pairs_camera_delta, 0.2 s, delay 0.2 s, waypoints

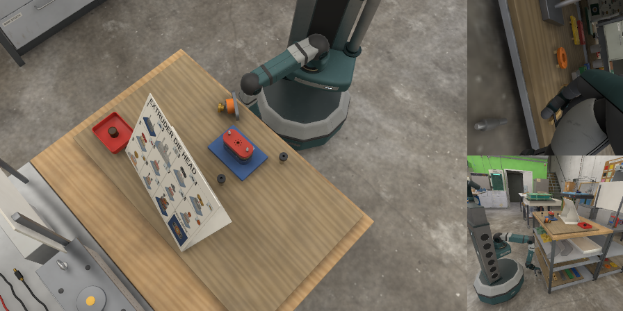R -21 -60 2230, -45 14 88, -43 83 -36, 30, tips 15 16 124, 15 77 125, 6 44 74. Base. Camera 2137, 1 -39 -92

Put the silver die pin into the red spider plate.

position x=+0 y=+4 z=+9 rotation rx=-0.1 ry=+0.0 rz=-0.1 grip=+1 thumb thumb_x=+1 thumb_y=+0 thumb_z=+0 index index_x=+0 index_y=+0 index_z=+0 middle middle_x=+0 middle_y=+0 middle_z=+0 | base forward=+0 left=+0 turn_left=+0.0
